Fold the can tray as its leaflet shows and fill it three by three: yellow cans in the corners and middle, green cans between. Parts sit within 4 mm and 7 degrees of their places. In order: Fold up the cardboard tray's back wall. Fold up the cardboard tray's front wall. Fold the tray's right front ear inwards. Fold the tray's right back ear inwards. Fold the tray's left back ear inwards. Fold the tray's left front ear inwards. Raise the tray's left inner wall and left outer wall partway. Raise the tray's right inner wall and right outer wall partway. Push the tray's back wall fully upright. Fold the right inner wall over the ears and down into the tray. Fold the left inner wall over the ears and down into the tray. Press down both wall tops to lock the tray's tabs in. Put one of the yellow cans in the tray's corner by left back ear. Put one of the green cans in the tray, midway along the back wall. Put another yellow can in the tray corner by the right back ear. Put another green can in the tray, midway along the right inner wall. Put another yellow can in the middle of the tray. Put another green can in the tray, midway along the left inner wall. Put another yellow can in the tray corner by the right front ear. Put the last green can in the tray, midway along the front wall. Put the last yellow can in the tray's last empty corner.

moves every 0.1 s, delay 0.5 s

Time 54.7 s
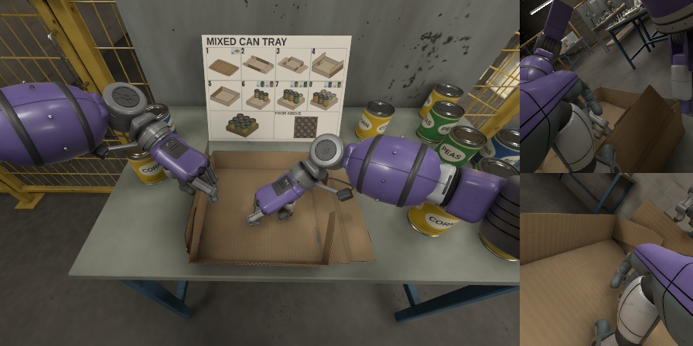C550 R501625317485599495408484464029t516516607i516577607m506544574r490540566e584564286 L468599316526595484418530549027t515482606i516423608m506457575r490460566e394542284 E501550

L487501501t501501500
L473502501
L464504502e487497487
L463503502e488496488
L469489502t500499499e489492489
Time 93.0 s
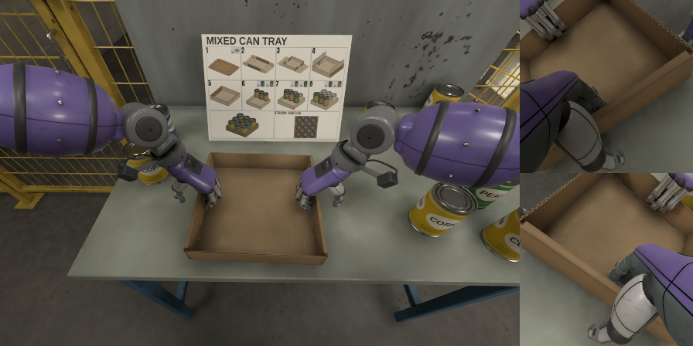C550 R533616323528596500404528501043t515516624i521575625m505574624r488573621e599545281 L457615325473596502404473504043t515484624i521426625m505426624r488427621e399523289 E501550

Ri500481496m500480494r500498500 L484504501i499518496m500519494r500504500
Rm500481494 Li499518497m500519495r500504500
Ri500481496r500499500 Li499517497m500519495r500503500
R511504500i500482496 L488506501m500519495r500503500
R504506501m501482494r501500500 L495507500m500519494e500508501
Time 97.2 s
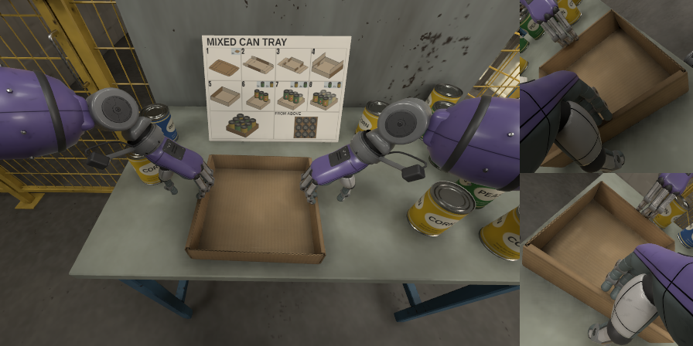C550 R534607323512599501401512504044t515516624i521578625m504572623r488578621e605545276 L454607327489599501401489504045t515484624i521426625m504423625r488422622e390528281 E501550

R505476500500500511500m500504500 L495475500500500489500i500500499m500501499
R504484499500500508500m501492497 L496484499499500492500i500506499m500503499
R501495500m500490497 L499495500i500506499
R500500501m500493498
R500501501500500500500m500497499
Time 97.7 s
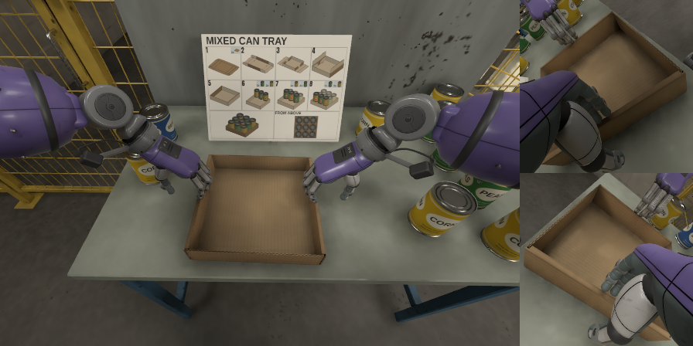C550 R535603322507600500400507504052t515516624i521578625m503588629r488578621e607542272 L453603326493600500400493504052t515484624i521415627m504419627r488422622e387528277 E501550

Li500501500
hold
hold
L500501500
R500501499
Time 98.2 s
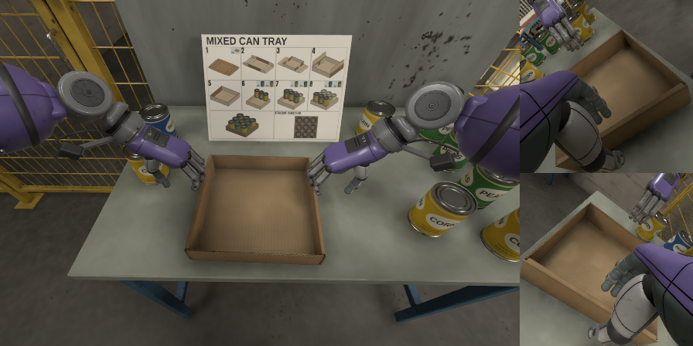C550 R536599322500600500400500504047t515516624i521578625m504578626r488578621e608542270 L452599326500600500400500504047t515484624i521422625m504422626r488422622e386528275 E501550

L500501499
hold
L500501500
hold
Lt500501501i500498501
Lt500507502i501492502m501496501r500506498
Lt500516501i502484501m501486501r501523487
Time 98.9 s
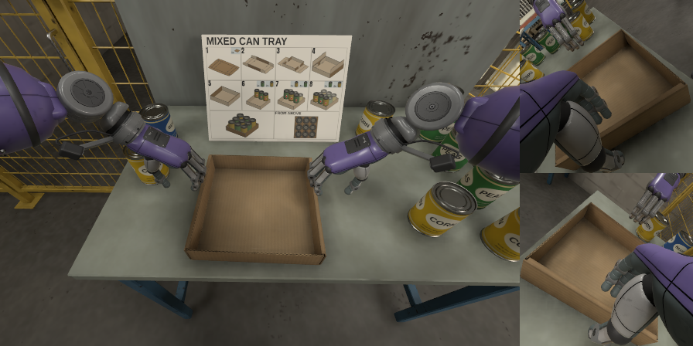C550 R536599322500600500400500504047t515516624i521578625m504578625r488578621e609542270 L452599326500600500400500504047t515484624i521422625m504422626r488422622e385528275 E501550

Lt500523499i502478498m502478500r502534468
Lt500520497i502484498m502478499r502528454
Li501490498r502513464
Li501495499
Lr500501493
Lr500499495
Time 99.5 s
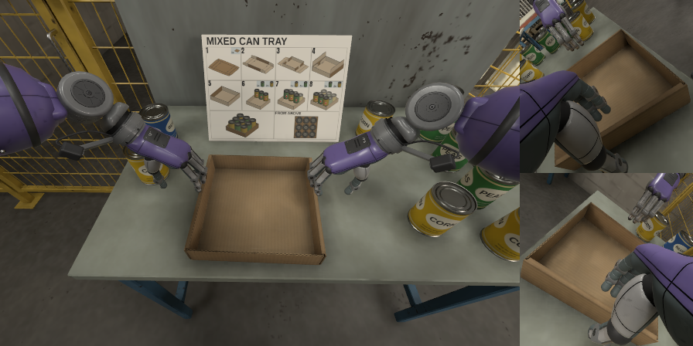C550 R536599322500600500400500504047t515516624i521578625m504578625r488578621e609542270 L452599326500600500400500504079t515501626i523405626m505408627r488448606e386528275 E501550

Lr500499497
hold
R501492500 L499492501t500498501i500502501m500501500
R503478499500501500500 L497478503500499500500
R507464498500505500500 L487473511501497500500
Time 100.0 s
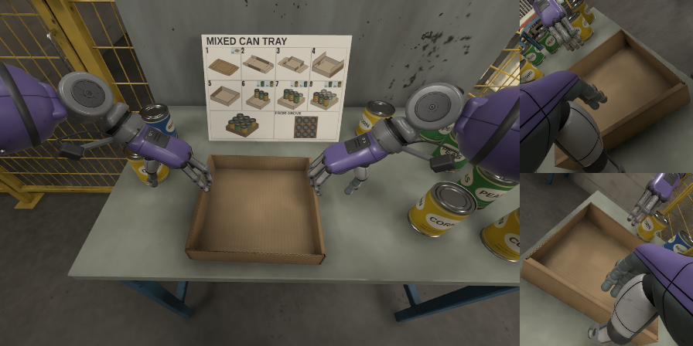C550 R536599322500600500400500504047t515516624i521578625m504578625r488578621e609542270 L452599326500600500400500504096t515512623i524394624m506394626r490460567e386528275 E501550

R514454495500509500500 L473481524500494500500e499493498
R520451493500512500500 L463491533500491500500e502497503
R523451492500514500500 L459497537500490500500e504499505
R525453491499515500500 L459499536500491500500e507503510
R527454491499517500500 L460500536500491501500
